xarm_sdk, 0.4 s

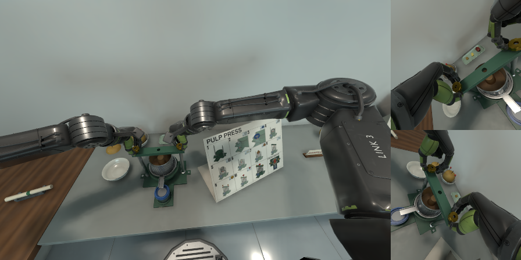R 454 27 224, 0 0 -100, 79 62 0, 26, tips 15 26 125, 24 66 126, 6 67 125, -10 40 66, -22 40 59. L 453 202 219, 0 0 -100, -100 6 0, 27, tips 15 -26 125, 24 -67 125, 6 -68 125, -10 -40 66, -22 -39 60. Base. Camera 107 -7 626, 73 -6 -68, -8 -100 0
right.set_servo_cartesian([453.9, 26.5, 224.0, 179.9, 0.0, 128.2])
right.set_gripper_position(229)
right.move_thumb(15.1, 25.6, 124.9)
right.move_index(23.8, 66.0, 126.1)
right.move_middle(5.8, 67.1, 125.4)
right.move_ring(-9.6, 39.8, 66.1)
right.move_little(-21.5, 39.6, 59.2)
left.set_servo_cartesian([452.6, 201.8, 219.2, -179.8, 0.1, -93.5])
left.set_gripper_position(240)
left.move_thumb(14.8, -25.5, 124.6)
left.move_index(23.6, -67.1, 125.5)
left.move_middle(6.2, -68.2, 125.0)
left.move_ring(-9.7, -40.0, 65.8)
left.move_little(-21.5, -39.4, 59.7)
base.move(0.0, 0.0, 0.0)

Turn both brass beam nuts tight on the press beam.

right.set_servo_cartesian([454.6, 27.2, 223.8, 179.9, 0.0, 128.3])
right.set_gripper_position(69)
right.move_thumb(16.3, 45.3, 119.2)
right.move_index(22.4, 54.0, 122.8)
right.move_middle(5.8, 58.3, 122.3)
right.move_ring(-9.6, 39.8, 64.1)
right.move_little(-21.5, 39.7, 59.0)
left.set_servo_cartesian([452.4, 202.7, 219.1, -179.9, 0.0, -93.6])
left.set_gripper_position(75)
left.move_thumb(16.6, -44.2, 118.7)
left.move_index(22.4, -57.3, 122.9)
left.move_middle(6.3, -60.0, 122.3)
left.move_ring(-9.8, -39.9, 64.3)
left.move_little(-21.5, -39.4, 57.7)
base.move(0.0, 0.1, 0.0)
